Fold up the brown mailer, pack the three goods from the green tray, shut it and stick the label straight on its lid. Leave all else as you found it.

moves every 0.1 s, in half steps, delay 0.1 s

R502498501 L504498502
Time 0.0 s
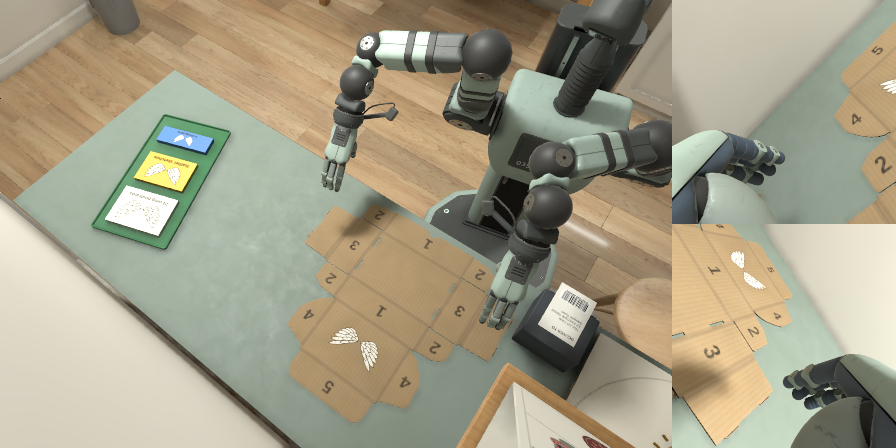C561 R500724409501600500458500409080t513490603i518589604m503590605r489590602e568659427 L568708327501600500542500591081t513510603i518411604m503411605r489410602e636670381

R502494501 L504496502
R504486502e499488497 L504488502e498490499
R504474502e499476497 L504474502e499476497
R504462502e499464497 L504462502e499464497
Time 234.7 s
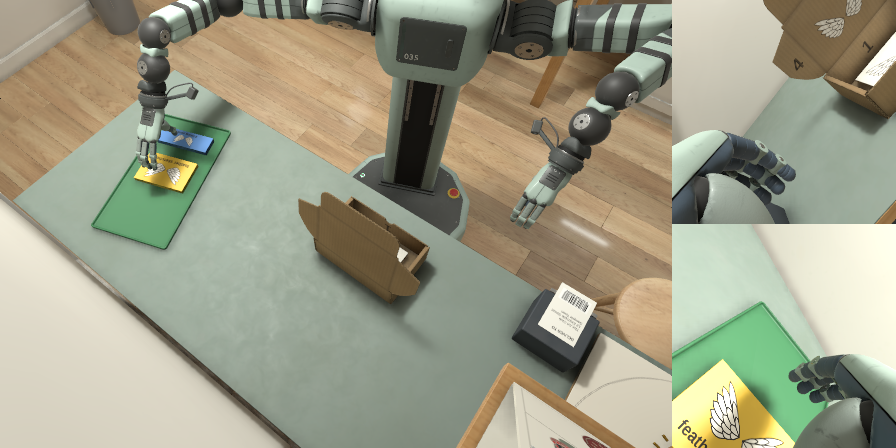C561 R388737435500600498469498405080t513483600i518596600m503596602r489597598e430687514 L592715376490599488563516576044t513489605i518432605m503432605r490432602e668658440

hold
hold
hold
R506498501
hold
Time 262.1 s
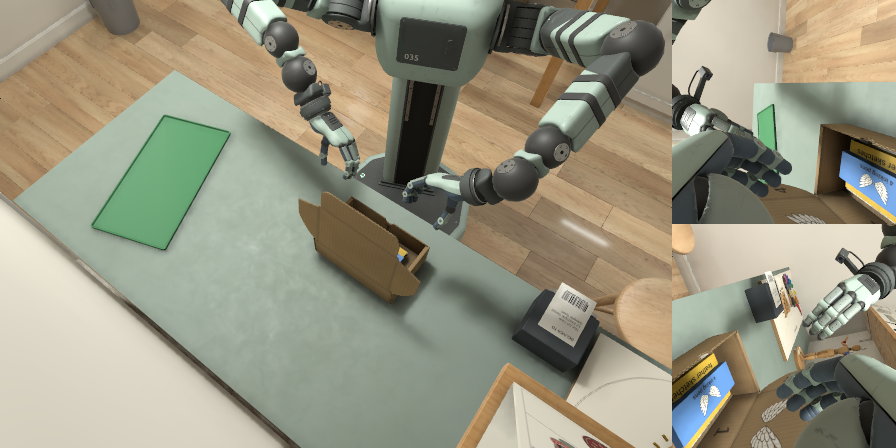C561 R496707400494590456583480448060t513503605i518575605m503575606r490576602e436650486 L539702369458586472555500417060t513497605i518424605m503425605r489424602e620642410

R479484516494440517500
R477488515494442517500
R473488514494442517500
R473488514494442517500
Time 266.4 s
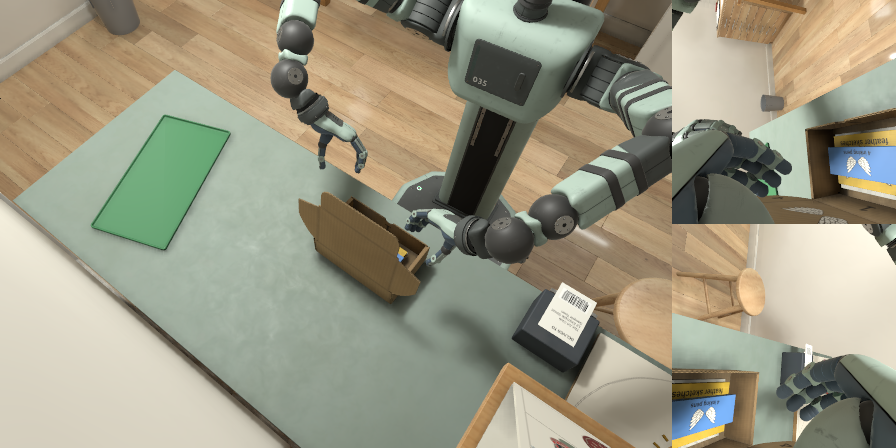C561 R496703394497586449600500495060t513503605i518575605m503575606r490576602e484645488 L536703350451586488525500403060t513497605i518424605m503425605r489424602e626645366

R458504428 L466512479
R473506446 L483514489
R486520469 L496522496
R497534487 L501530498
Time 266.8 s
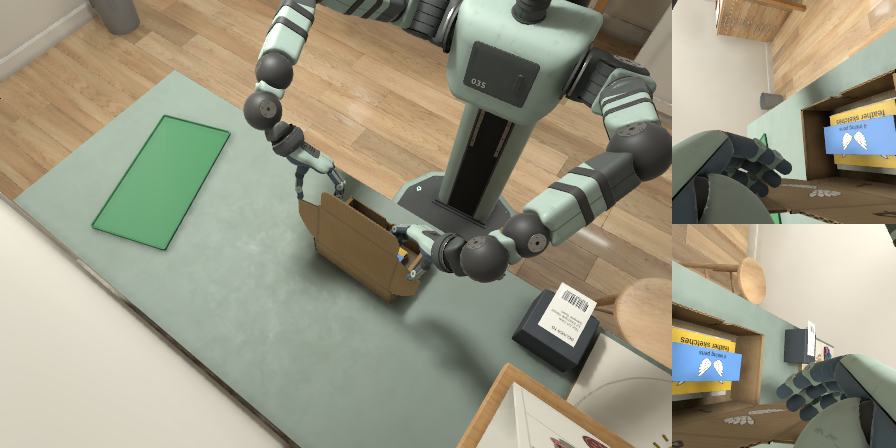C561 R486705380498587450600500495060t513503605i518575605m503575606r490576602e485647470 L529706345451586488525500403060t513497605i518424605m503425605r489424602e616651365

R499544497 L500534500
R499540502500504500500 L501532503500498500500
R504526504500516500500 L504520504500482500500
R510510507500532500500e487510527 L507508508501468498500
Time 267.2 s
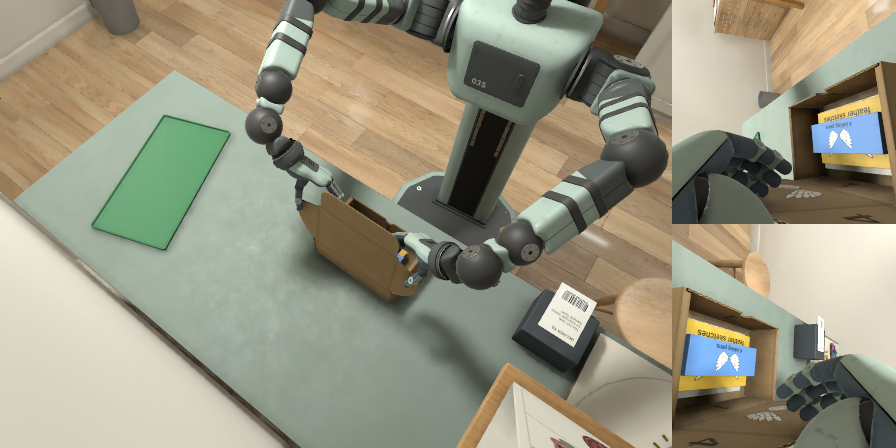C561 R485714379496587450600500492060t513503605i518575605m503575606r490576602e484651467 L528714345452587487527501404060t513497605i518424605m503425605r489424602e615654364

R515498510502540501500 L509500513501460498500
R516498512504540500500 L508500520502460496500
R518502509503538499500r499500501 L506500519502462496500
R519504507503536499500 L502502519502464496500r499501500e517488502
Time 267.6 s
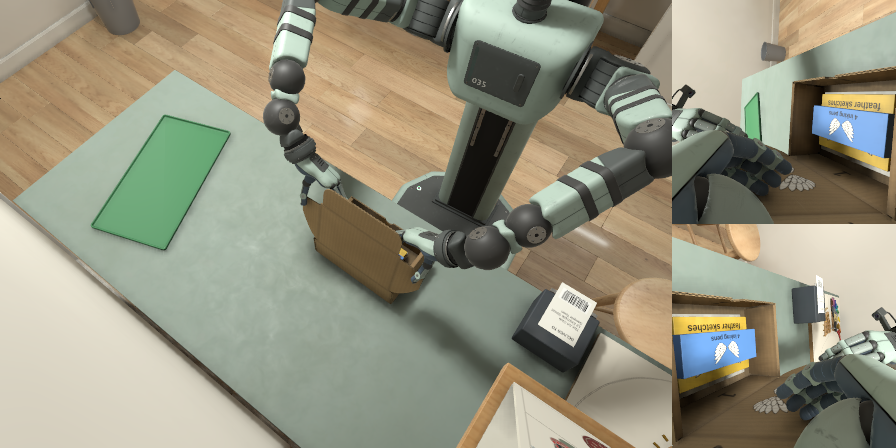C561 R488715381483588455594500465060t511503605i518575605m503575606r490576602e482651474 L530714348459588475553500415061t511498605i518424605m503425605r490423602e621649365

R520502505503534499500t502501500 L499504520501464498500
R521502503501532498500t503501500 L499504520501468498500t502498500
R514502503500520500500 L500500513500480500500m500501500r499501500
R506500501500508500500t504502500 Lt502492501i500504500m500502500r499504500
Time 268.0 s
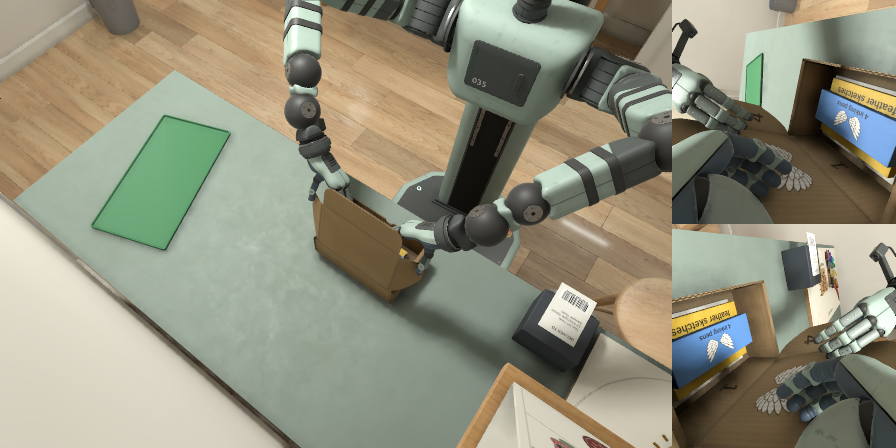C561 R491716382474588461583500444061t511502604i518575605m503575606r490575602e482650478 L530715351468588466571500430061t511498604i518424605m503425605r490425602e625646365

Lt502487500i499507500m500504500r499505500
Rt504502500r498501500 Lt502489500i499505500m500503500
Li500503500m500503500r500505500
R504498502 Lt501496500m500503500r500506500
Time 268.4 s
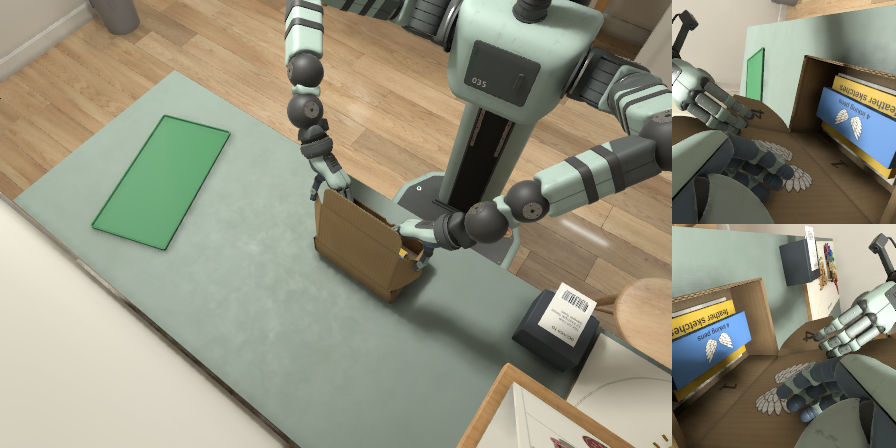C561 R491716381473588462582500443060t512503604i518575605m503575606r490575602e482650479 L530715351468588466572500431050t512492604i517430605m503428605r490428602e625646366

Lt501498500m500502500
Rt501502500i500496500m500497499r500498500 L501500503502500501500t501494500i500502500m500502500
R504498502500502500500i500494500m500495499r500496500 L500500504502498501500t501487499i500506499m500503499
R504500500501504498500m500495500 Lt502481498i500509499m500505499
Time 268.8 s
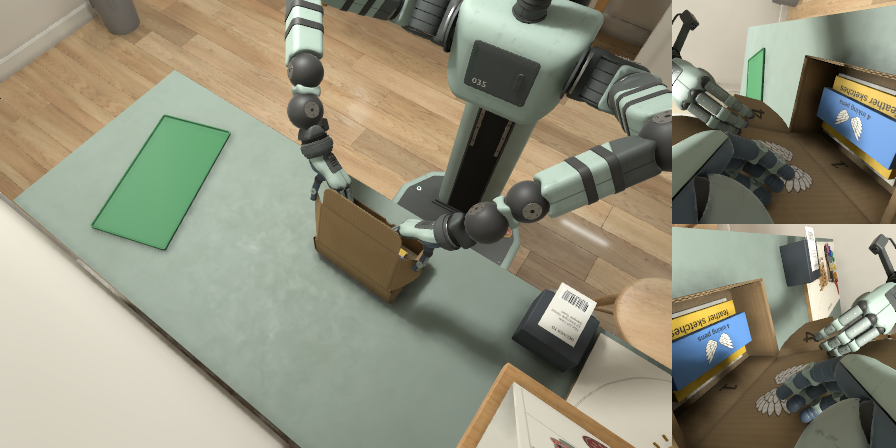C561 R491716381473588462582500443058t512503604i518573605m503574605r490575602e482650479 L530715351468588466573500431048t512492604i518431605m503431605r490432602e625646366

R504500500i500495500m500495500r500496500 L500500504502498501500
R504500502i500495500m500495500r500495500 L500500504503498499500t502480496i500510499m500508499r500503500
R504500502499502497500i500495500m500495500 L499500506t501483496i500509499m500509500r500507500
R504500502i500495500m500495500r500495500 L501498507502498501500t501485496i500508498m500508499r500510500
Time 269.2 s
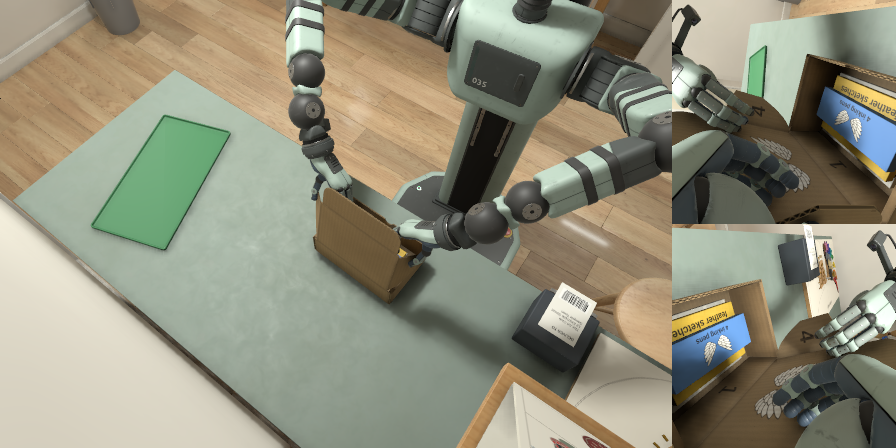C561 R492716381474589462581499442052t512502604i518567605m503567605r490570602e482650478 L530716351469589467574501433024t513477603i518443604m503438604r490435602e625646365

R505500503501504498500i500495500m500495500r500495500 L501498507t501487496i500507498m500507499r500510500
Ri500495500m500495500r500495500 L502498505502498501500t501489497i500505499m500506499r500508500
Ri500495500m500496500r499495500 Li500504500
Ri500495500m500496500r499495500 Lt500491497i500503500m500504500r500504500
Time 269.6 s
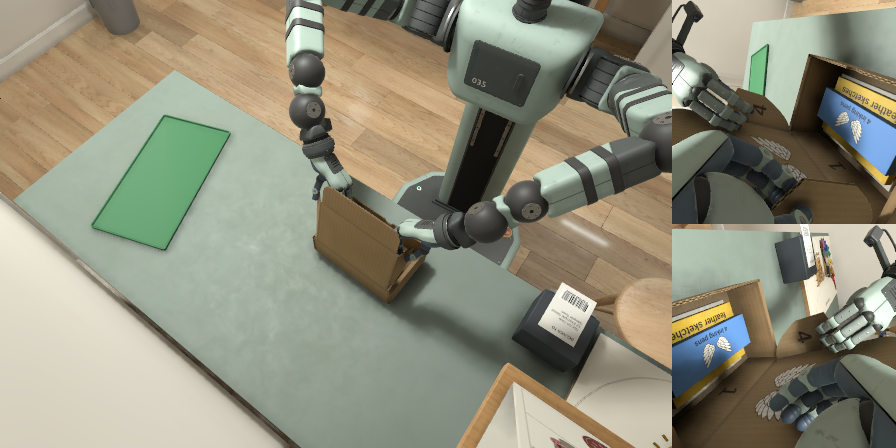C561 R492716382474589463580498440046t512502604i518561605m503561605r490565603e482651479 L530716352469589468575502434007t514468601i518451602m503447603r490446602e626646365

Ri500495500m500496500r500494500 L502498501t500491497i500504500m500503500r500504500
Ri500495500m500496500r500494500 Lt501491497m500503500
Ri500495500m500496500r500494500 Lt501491497i499504499m500503500r500503500
Ri500495500m500496500r500494499 Lt501491497i499505499m500503500r500503500
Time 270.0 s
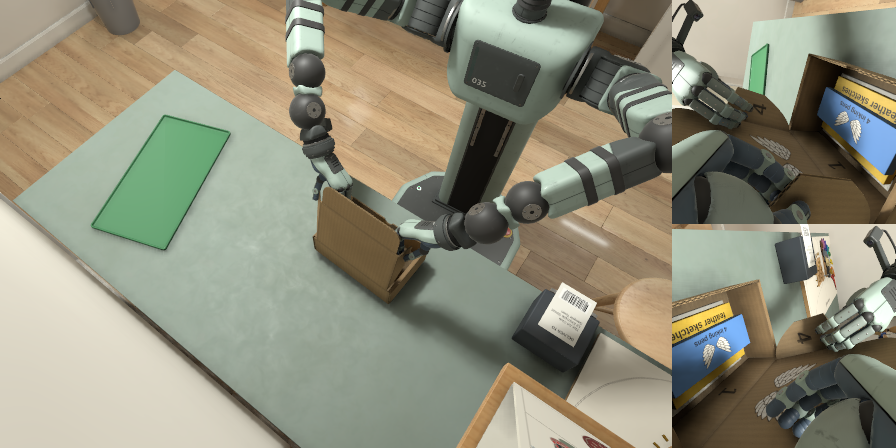C561 R492716382474589463580498440040t512503604i518555605m503557605r490559603e482651479 L530716352469589468575502434001t514465601i518453603m503451603r490450602e626646365

Ri500495500m500496500r500494499 Lt501490497m500503500r500503500
Ri500495500m500496500r500494500 Lt501490496i500506498m500503500r500503500
Ri500495500m500495500r500495500 L502498505t501488496i500507498m500503500r500503500
R504500502i500495500m500495500r500495500 L501496507t501488495m500503499
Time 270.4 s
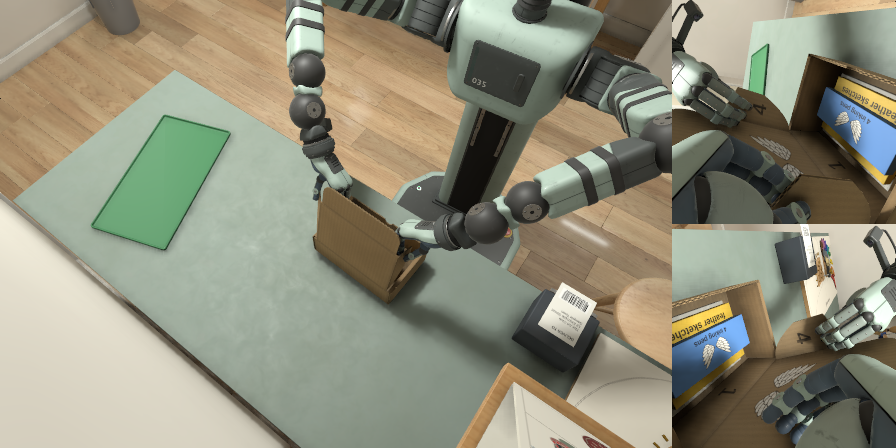C561 R492716382474589463580498440034t512503604i518549605m503552605r490553602e482650479 L530716352469589468575502434000t514465602i517454604m503453604r490453602e626646365

R504500500499502497500i500494500m500495500r500494500 L501496507t501487495i500507498m500503499r500503499
R506500501m500495500r500494500 L501498507502498501500t501486494i500508497m500504499
R505500503501502498500m500495500r500494500 Lr500503499
R504500502501502498500t501504500m500497500r500494499 L502498505502498501500t501485494r500502499
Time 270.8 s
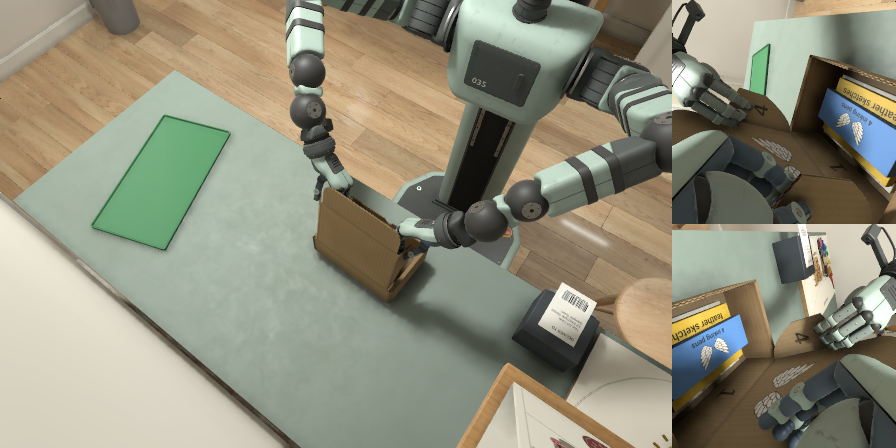C561 R493716382475590463580497439028t512503604i518543606m503546605r490547603e482651479 L530716353469590468575503434000t514465603i518454604m503454604r490455602e626646365

R504500500t501512500i499495498m500500499r500493499 L500498504i499508497
R506500501499502497500t502520499i499491496m500499498 L500498504502498501500
R505500503499504497500t502524497i499489495m500497497 L502500505503498499500i499509496r500501500
Rm500497498 L502500505
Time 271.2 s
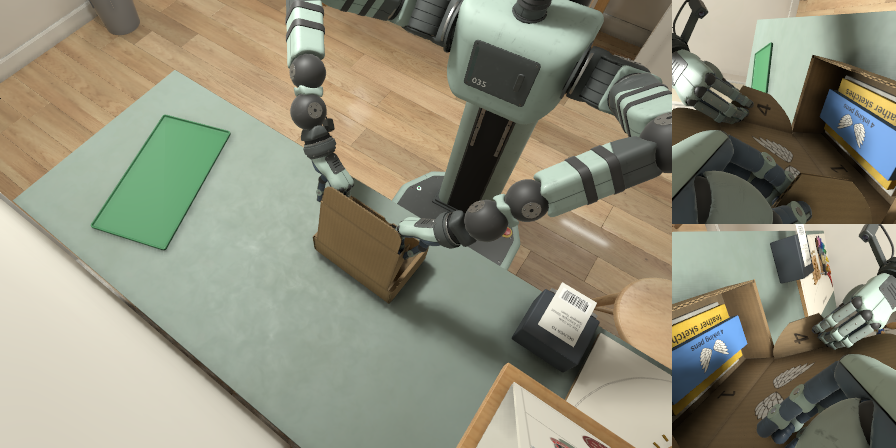C561 R493717382476590464578496438015t513512604i517536603m503543604r490540602e482651479 L530716353469590469576504436000t514465603i517454604m503455604r489456602e626646365

R504500500t501519496i499493497m500493499r500499500 L502500505502498501500
R507498499501502498500i499496498m500494500 L502500505502498501500t501485493r501503499
Rt500515497m501493500
Rt501516496i499495497m501495499
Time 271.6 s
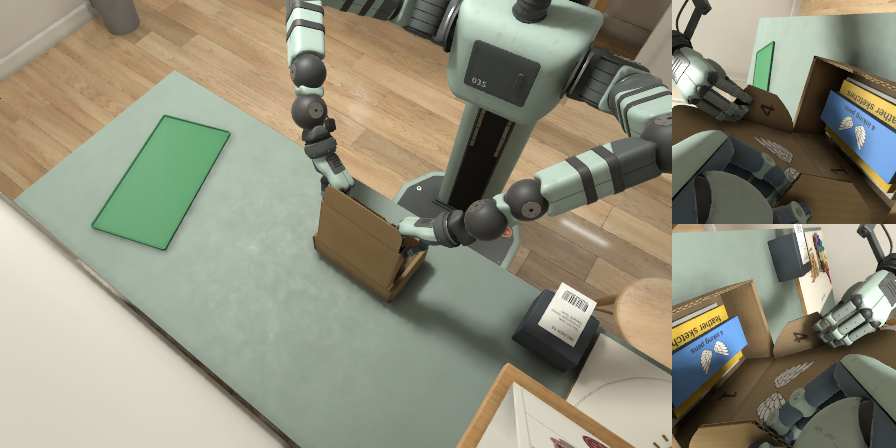C561 R494717382476591465577496437000t514521603i517532602m503537603r490539602e481651479 L530716354470590469577504437000t514465603i517454604m503455604r490457602e626646365

Rt501516496i499494497
Rt501517496
Ri499493496 Lm501502499r500501500
Rt501516495
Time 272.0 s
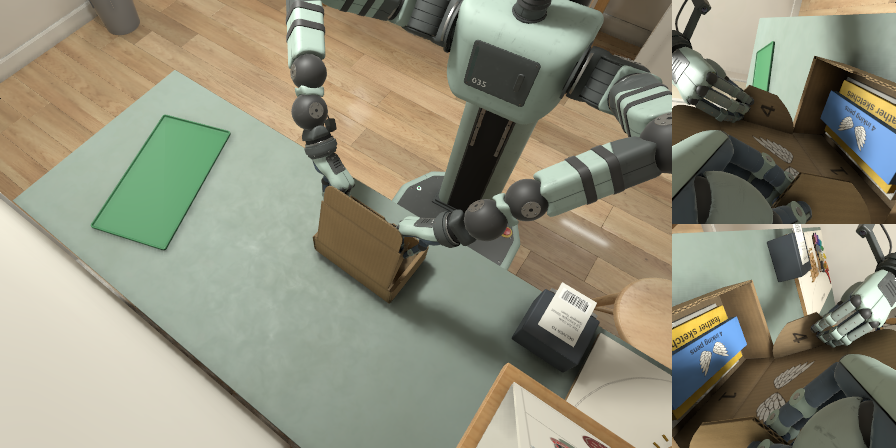C561 R494717382477591465577496437000t514523604i517533602m505535603r490538602e481651479 L530716354470590469577504437000t514465603i517454604m503455604r490457602e626646365

hold
hold
R508500497497500501500 L504500502
R514500498495502502500 L507502504498502504500
R515502501491502500500 L508504506498500508500
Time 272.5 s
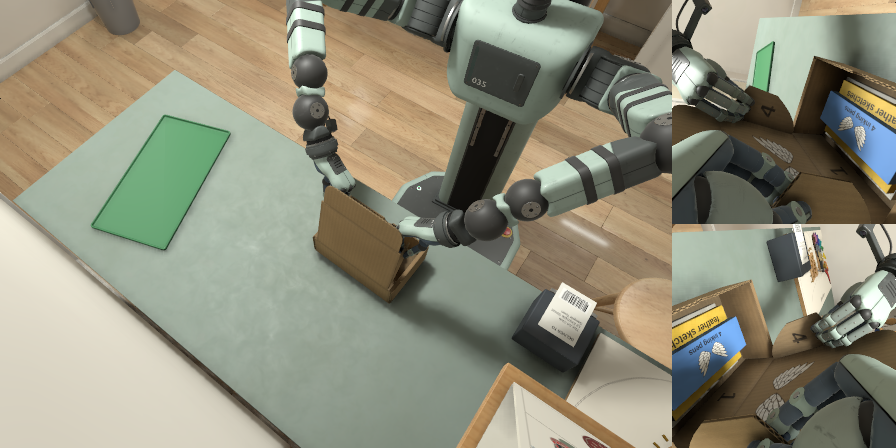C561 R494717382476590464577495437000t514523604i517533602m504535603r490538602e481651479 L530716354470590469577504436000t514465603i517454604m504455604r490457602e626646365

R514504507488500501500 L511506510496500512500
R513508513481500502500 L513510513494498517500
R514512516476502504500i499491495 L514514516491498522500
R516514517473502505500 L516518517490498524500
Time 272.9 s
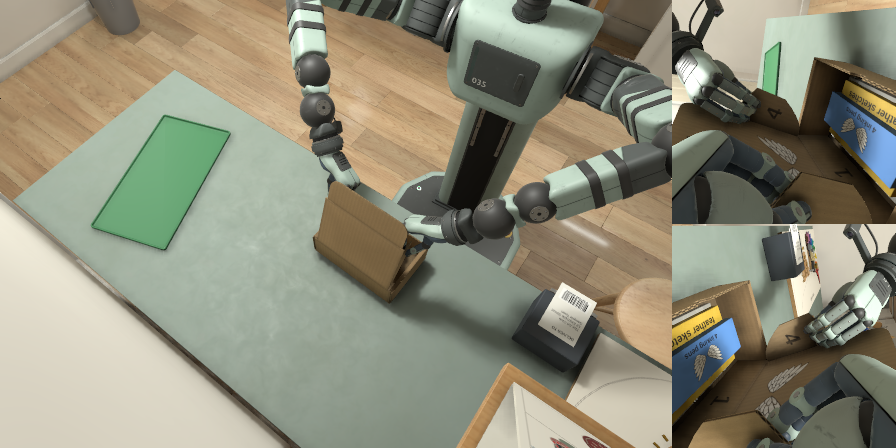C561 R497719383474586455577489437000t514523604i517534602m504534603r490538602e480654483 L532718356460585466577510436000t514465603i517454604m504455604r490456602e631648363

R514514516474502503500 L515518514491496522500
R513516515474504503500 L515520514491496522500
R513518515474504503500 L515522514490496524500
R513520515477504506500 L516522512489496522500
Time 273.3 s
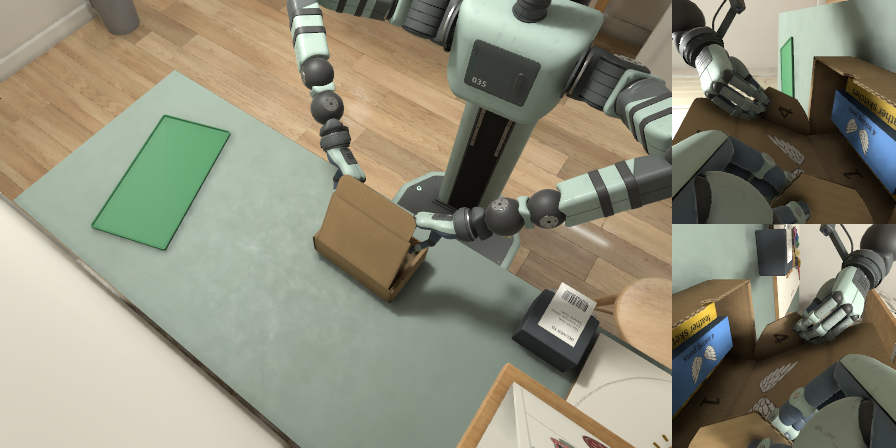C561 R499721386470575440575480438000t514523604i517534602m504535603r490538602e477662491 L534721359447574459575520437000t513465603i517454604m504454604r490455603e638653361

R512520512479504507500 L514524512488494519500
R512522512479506510500 L512526512486494515500
R513524511483506512500 L510526512484494514500
R511524510483506512500 L511528510485496513500
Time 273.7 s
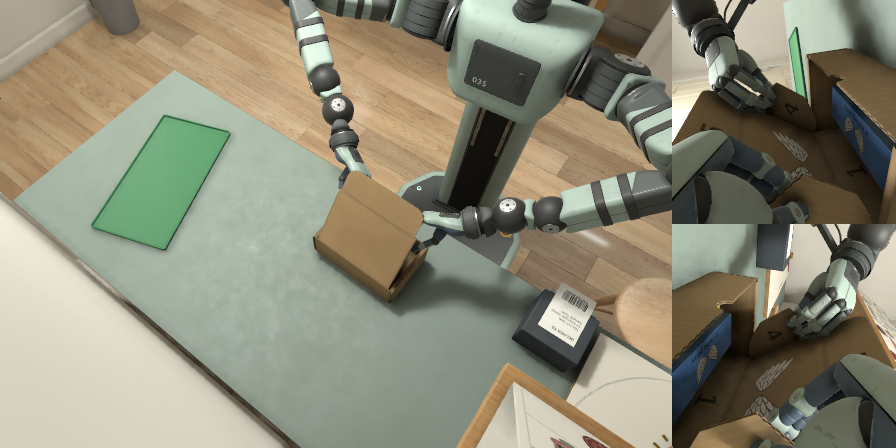C561 R501725389463562431575476438000t513523604i517534602m505535603r490539602e476670496 L536725361439562451575524438000t512465602i517454604m504454605r490454603e642661358

R510524507483504512500 L511530510485496513500
R510526507483504512500i499490494 L509530509483494512500
R509524504483506512500 L508528506483494512500e497554492
R505516503 L507522504t504485493r500505498e499544497
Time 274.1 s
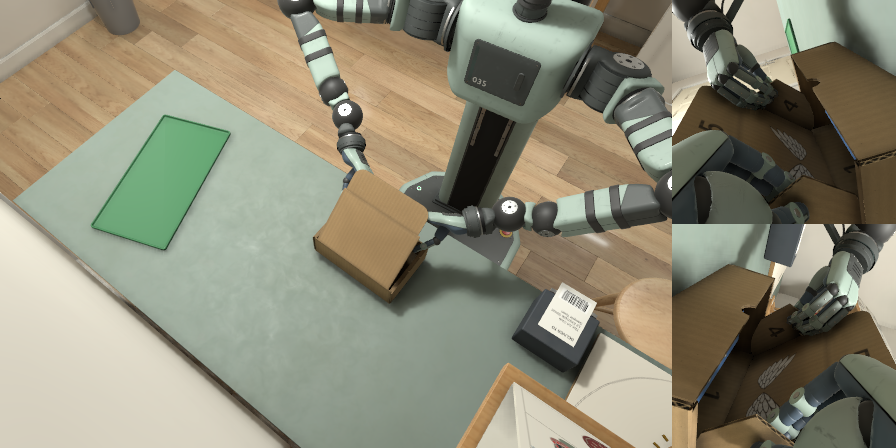C561 R503730391455549426575476438000t512523604i517533602m505535603r490538602e475676495 L537729363435549442574524438000t512465602i517454604m504454605r490453604e642670356

Rt504516496r499501501 Le501518498
R504502497500500500500 L503506499500500500500
hold
Rt506516495
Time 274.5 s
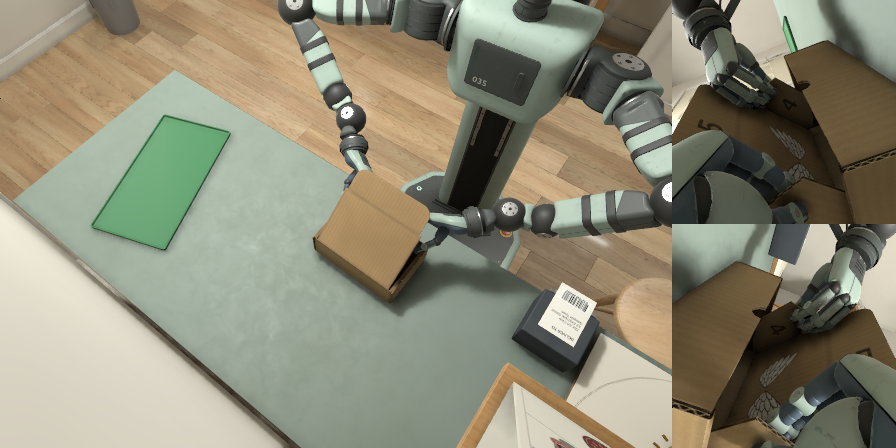C561 R503731391452546425575476438000t511523604i517533602m505535603r490538602e475679493 L538730363435546440574524438000t511465602i517455604m504453605r489453604e643675356

R501500498t505512497i499493496
R500500500t501504499i500498499m500499500
Rt500499500i500501500m500501500 Lt506485493
R497498501r500501500
R497498501t501500500i500501500m500501500
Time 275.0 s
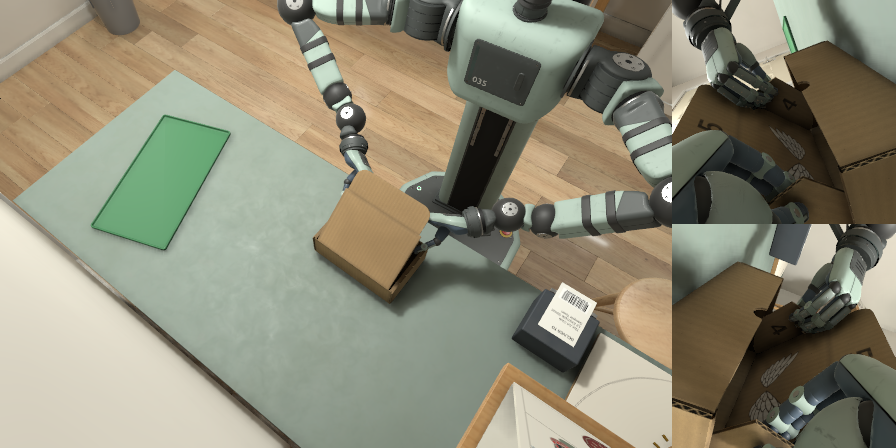C561 R503731391452546425575476438001t510521604i517534602m505536604r489539603e475679494 L538730363435546440574524437000t512465602i517455604m504453605r489453604e642675356

Rt501500500i500502500m500502500r500502500
R504496502t501498499i500504500m501503500r500504500
R511488510502496496500t502495500i500511502m501510501r500509500
R517480520504494493500t502493500i500519503m500516502r500517499
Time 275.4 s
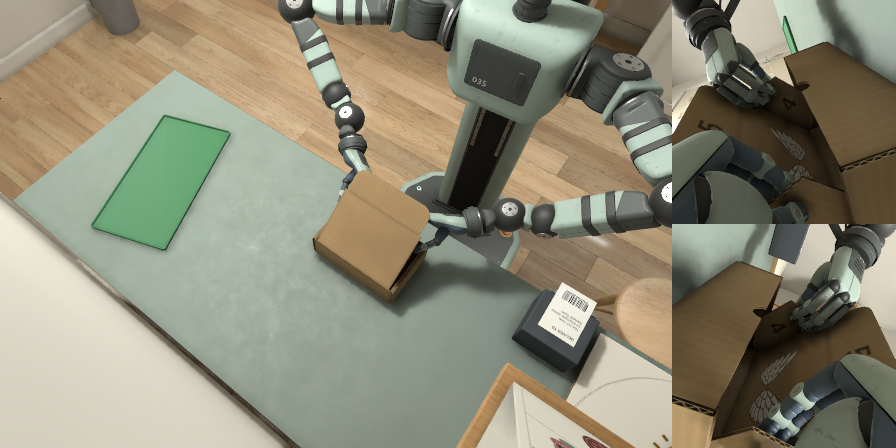C561 R503731391453547425575476438006t511518604i517536602m505538603r490541602e475679494 L538730363435546440574524438000t512465602i517454604m504453605r489453604e643675356

R520476523505494489500t502492501i501519503m500518502r500526499
R520474523505494489500t501496501i501515502m499514501r501522498
R518474522506494492500t500500501i501509501m498509500r501515498
R516476521506494492500t500503500
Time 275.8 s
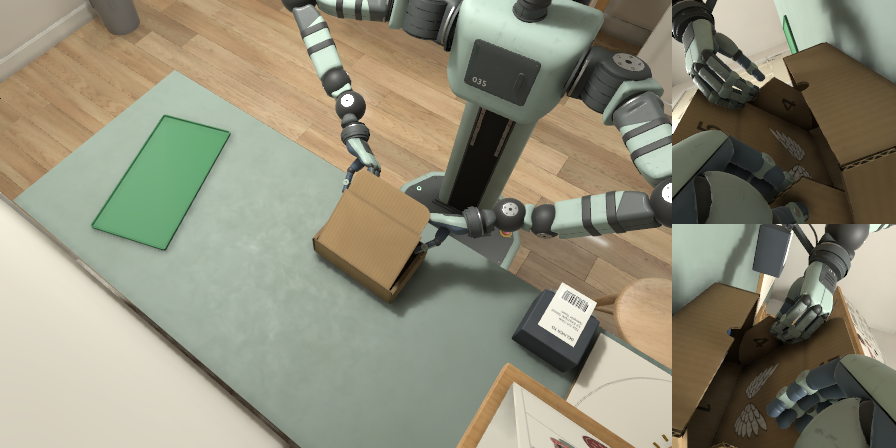C561 R507726396460552425576472441034t513511605i518557605m505557605r491566601e476677502 L538730363435546440574524438000t512465602i517454604m504453605r489453604e643675356

R511484514t500504500i500502500r501503499 Lt507485493
R506494505r500499500
Rt500503500r500498500
Rt500503500r500497501
R496500504t500500499i500503500m500503500r499501501
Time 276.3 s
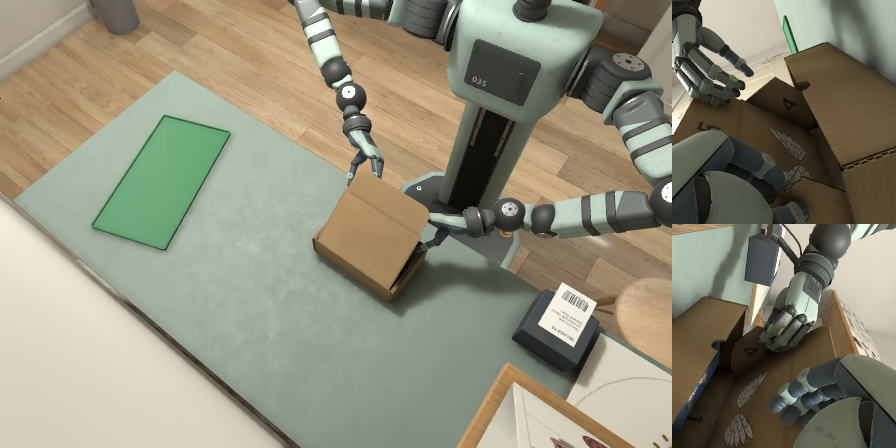C561 R509724398463555425576471442032t513515605i518560605m503560605r491568600e477677506 L538730363435546440574524438000t512465602i517454604m504453605r489453604e643675356

R468498524t500496500i500507500m500506500r499502501
R438496548t500492500i500509500m500509500r499506501
R422494562t500489500i500511500m500511500r498509501
R422492559504504497500t500488500i500511500m500511500r498512500
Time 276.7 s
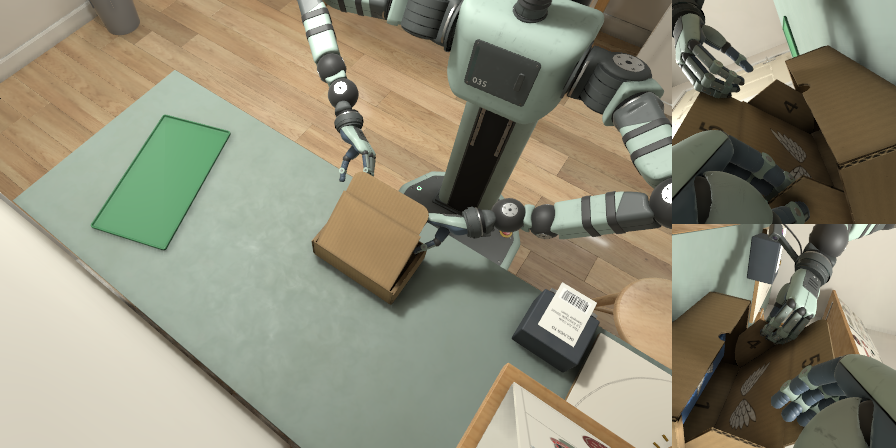C561 R502724403463555425576471442040t513513605i518566605m503566605r491570601e481681517 L538730363435546440574524437000t512465602i517454604m504453605r489453604e642675356

R437482533520516492500t500488500i500511500m500512500r499511500
R450472506533528487500t500488500i500511500m500511500r500508500
R465466485541534485500t500489499i500510499m500511500r500505501
R474466476544538484500t500491499i500508499m500509500r500507501 L503504499
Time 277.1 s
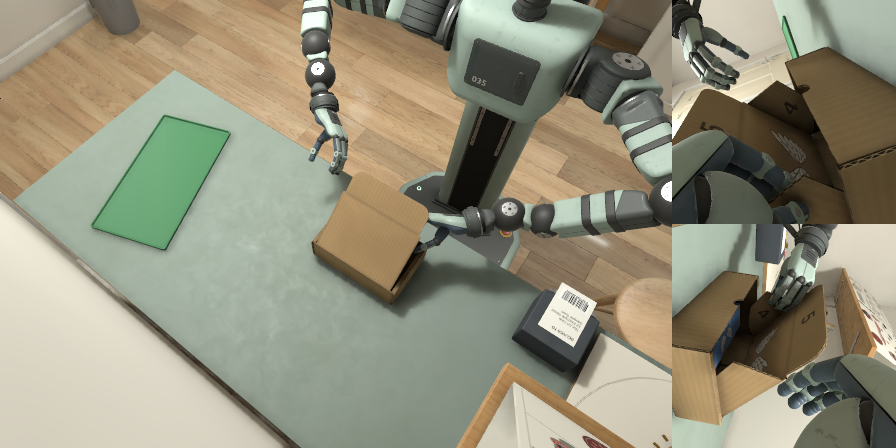C561 R488721412460565436568475431070t513498605i518581606m503580605r489584601e487687527 L538730363435546440574524438000t513465602i517454604m504453605r489453604e642675356

R478466473544540484500i500505499m500506500r500504500e464400402 Lt508485493m499504499
R477464471544540484500r500503500e477394388
R479468470545540482500
R482470469543540481500
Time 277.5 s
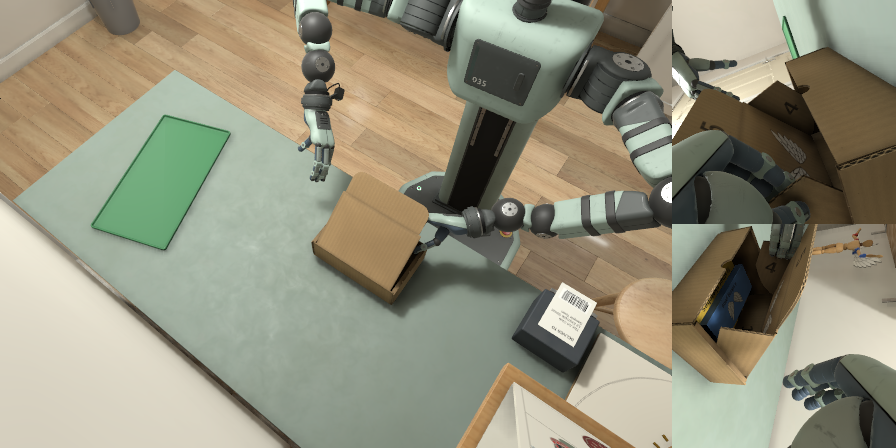C561 R481714407457586473543493410080t513489603i518589604m503589605r489589602e479667508 L538730363435546440574524437000t513465602i517454604m503454605r489453603e642675356

R493482461538542477500 Lm500502499
R502492450533544474500
R509502446529544472500
R509504446529546472500
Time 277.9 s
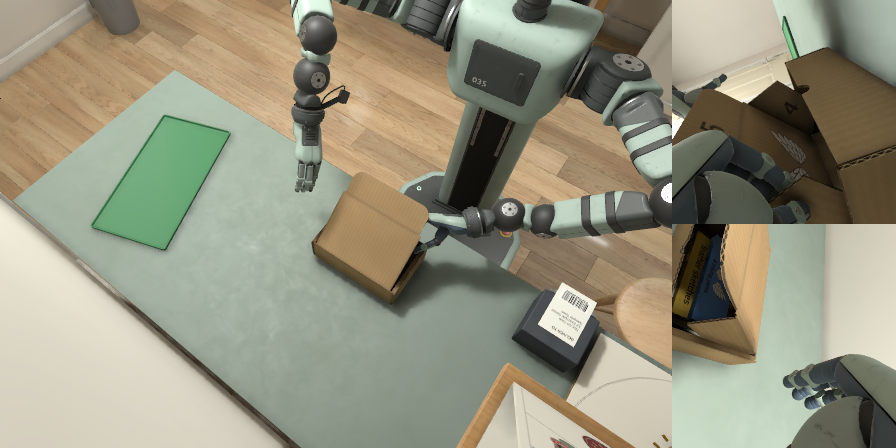C561 R479710400471595510515515402080t513489603i518589604m503589605r489590602e482649484 L538730363435546440574524437000t513465603i517454604m503453605r489453603e642675356

R509504446529546472500
R509506446529544472500
R508508448529544472500
R507508450529544474500e585514373
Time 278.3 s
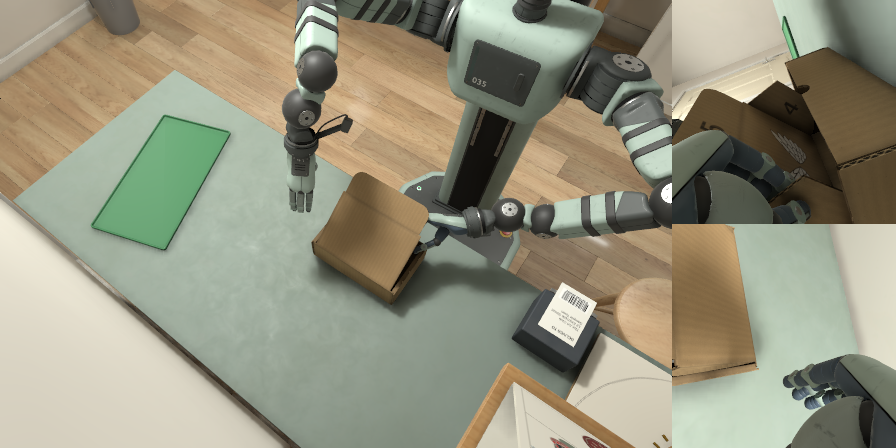C561 R481712389500593537488537408080t513489603i518589604m503589605r489590602e491645458 L538731363435546440574524437000t514465603i517454604m502453605r489453604e642675356

R508508453523542476500e596524378
R511506456520538478500e592552391
R526512452517536479500e576574410 Lt506485493m501503498
R554530440513538478500
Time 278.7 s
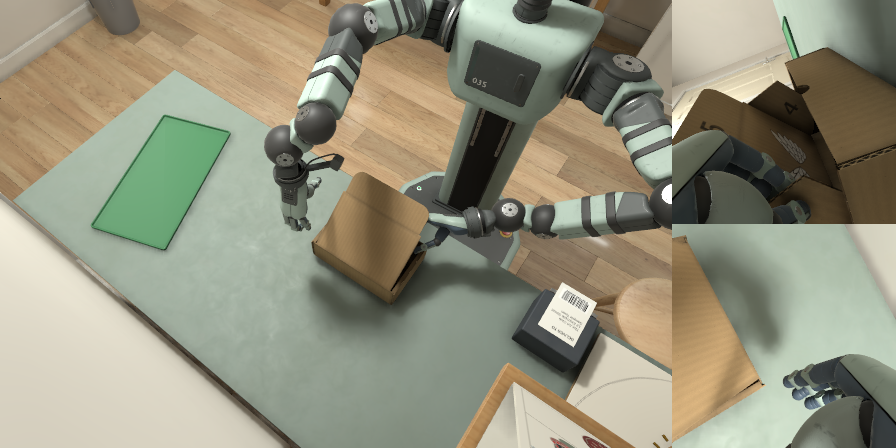C561 R482714380531582549470557423080t513489603i518589604m503589605r489590602e508652433 L538731363435546440574524437000t514465603i517454604m502453605r489453604e642675356

R573550438511538478500
R572566449507534481500
R559570467504524487500
R536564491501512494500e512550488
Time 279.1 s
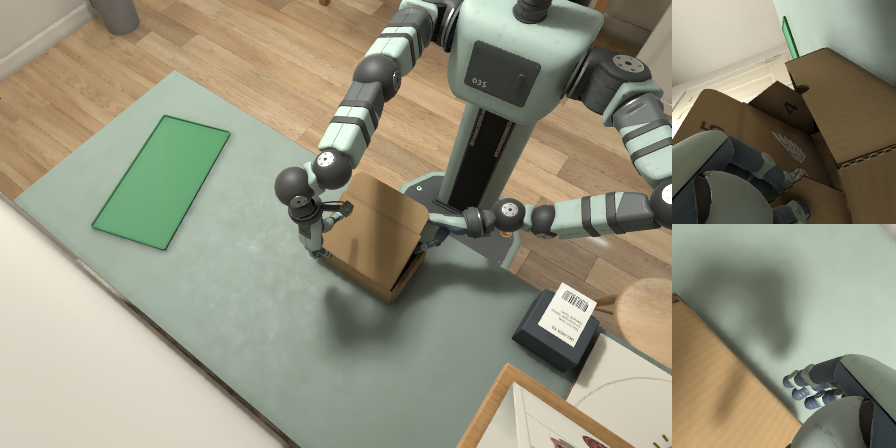C561 R496723366555571543461568438080t513489603i518589604m503589605r489590602e518669421 L538731363435546440574524437000t513465602i517454604m503453605r489453604e643675356

R521550508
R516532517
R513514520
hold
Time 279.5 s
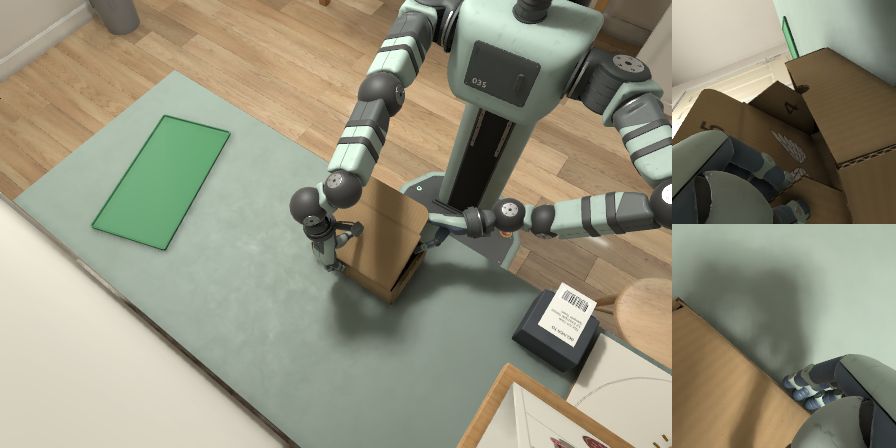C561 R502734365559570541459569440080t513489603i518589604m503590605r489590602e520675419 L538731363435546440574524437000t513465603i517454604m503453605r489453604e643675356

hold
hold
L501502498t504491496i500506498m500502499r500503499
Rm500498500r501499500 Lt501498500i500501500m500501500r500501500
R504500506t499501500 L504502497t500501500i500499500m500499500r500499500
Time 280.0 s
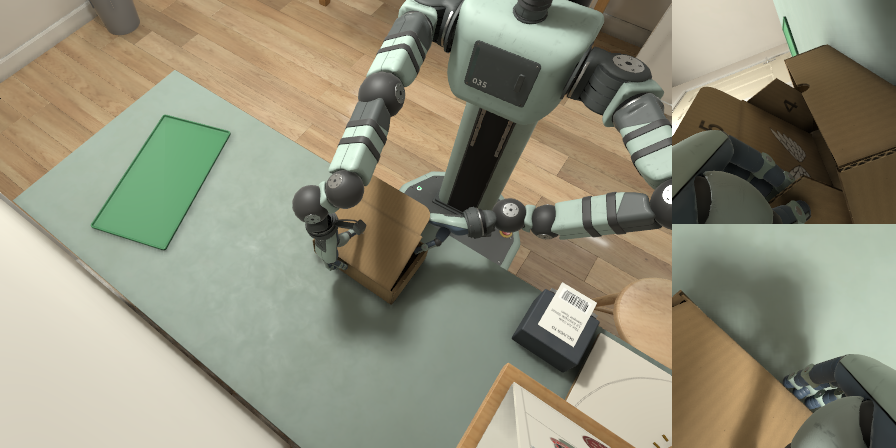C561 R502734366559570541459569440080t513489603i518589604m503591605r489591602e520675419 L538731363434546440574524437000t513465603i517454604m503453605r489453604e643675356

L504502496
Rt498501500m500498501r500499500 L502502496t501500500i500499500m500499500r500500499
L500500500t501500500i500498500m500499500r500500499
L505490512505500498500t501503500i500495500m500496500r500497499
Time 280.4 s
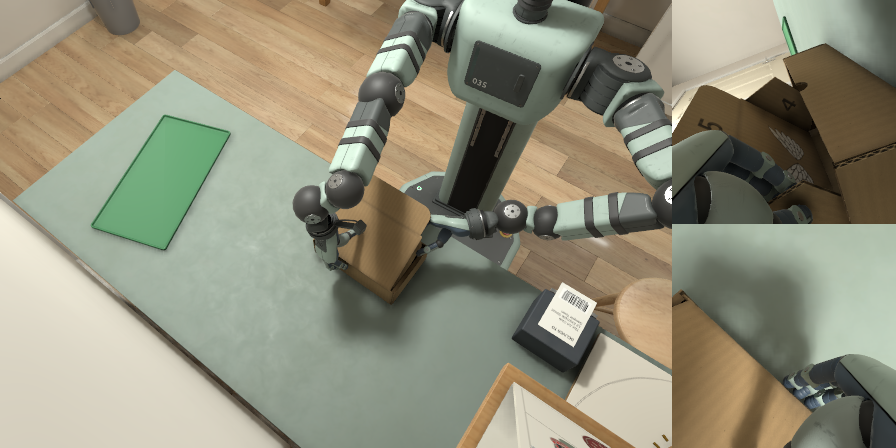C561 R502735366559570541459569440080t513489603i518589604m503590605r490590602e520675419 L539731362435546440574524438002t513467603i517453604m503452605r489450604e644675356

Rt498499499 L512480521510500498500t501509500i500491500m500492500r501494499
Rt498498499 L516474526510502498500t501515500i500488501m500489500r501490498
R501500507500500500500t498498499 L516474526510502498500t500512501i501491501r501491498
R501500507t498497498 L515474528510502498500t499506501r501490498
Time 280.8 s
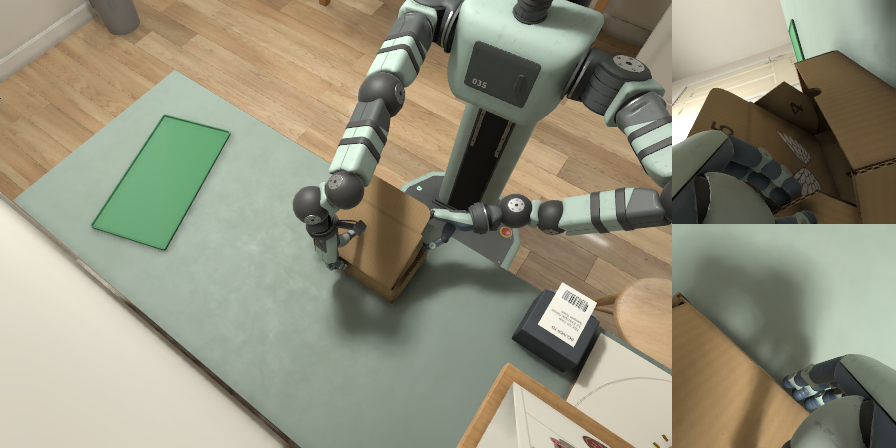C561 R503735366559570541459569440080t512487602i518589604m503589606r490590602e520675419 L541728366435550443574526439018t513476603i517445605m503444605r490444603e646672356

Rm500501500 L514476527510502498500r500492499
Rt499499499 L508484515i500499500
Rt500501500 L503494508503502499500r499502501
Lr499504501
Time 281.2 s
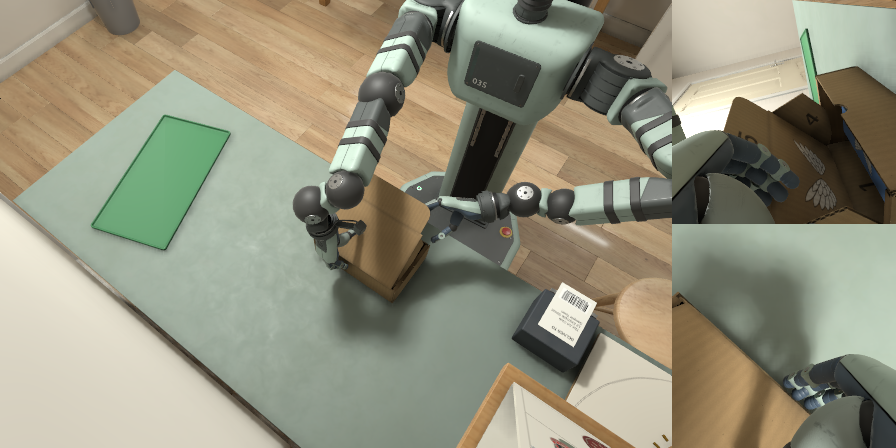C561 R503735366559570541459570441080t511485600i518589604m503589606r490590602e520675419 L544724370435554447574529439029t513482604i518440605m503440605r490434601e650668357

L499500502r500504501
hold
Le503512499
Lr500501500e512524499
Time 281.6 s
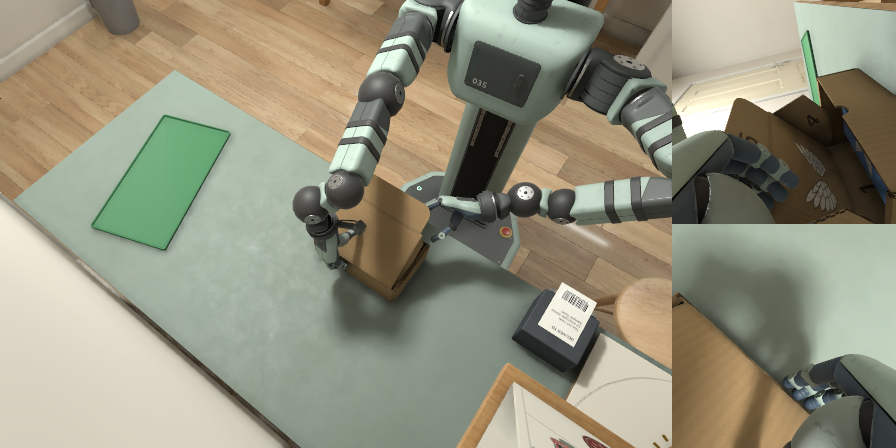C561 R503735366559569541460570441080t512485600i518589604m503590606r490590602e520675419 L544724370435555448574529439030t513482604i518439605m503440605r490438602e650668358

Lt500501500i500499500m500499500r499500500e516528499
L525498486t500505500i500496500m500495500r500496500
L558496460t500508500i500492500m500492500r500493500
Rt500501501 L579490443502498496500t500510500i500490500m500490500r500490500
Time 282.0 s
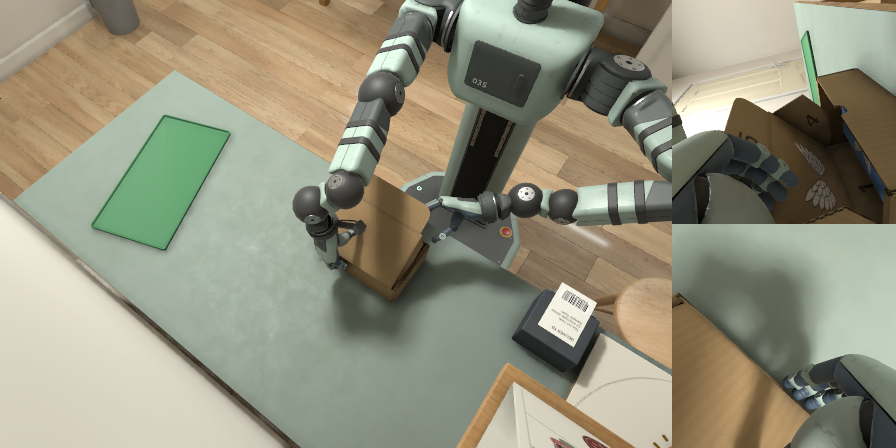C561 R502735366559569541460570441080t512485600i518589604m503590606r490590602e520675419 L546724369435555447574529439032t513483605i518438605m503438605r489438602e655672358

L581486440505496494500t500511500i500489500m500489500r500489500
L548472448516492481500
Rt501501500 L507456459530484466500t500505500
L481444466536478458500
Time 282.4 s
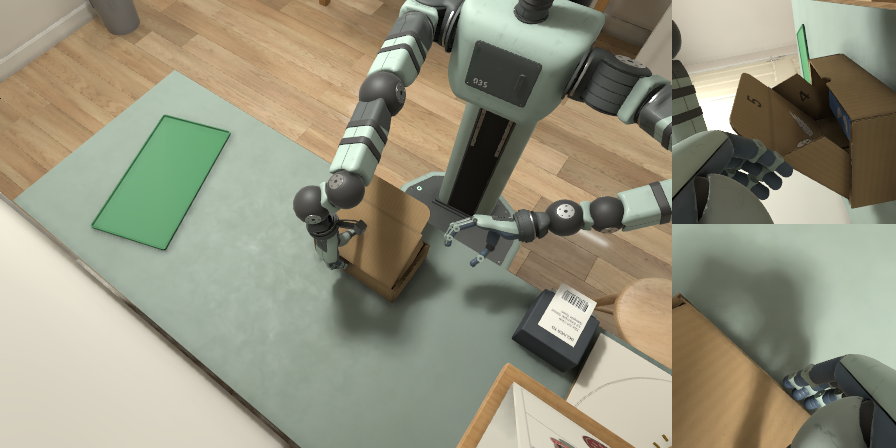C561 R503734366559570541459569441080t511485600i518589604m503590606r490590602e520675419 L561721356440561449577528443056t512495605i518426605m503426605r490426602e672668365

L477442471537476456500
L477444484537472460500
L477450502537464469500
L475460528536456482500
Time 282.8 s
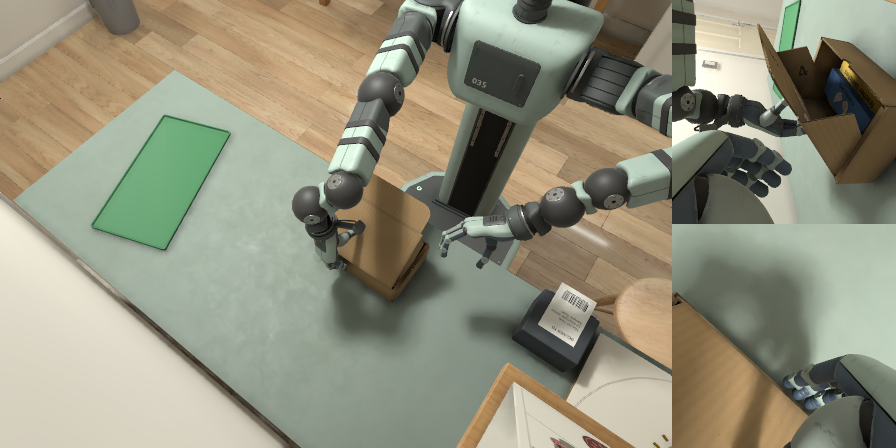C561 R502735366559569541460570441080t513485600i518589604m503590606r490590602e520675419 L557711350471587461592514463060t512497605i518425605m503425605r490424602e659648367

L473472554529448495500
L473478569526444502500
L472478571524442505500
L472478571524442505500
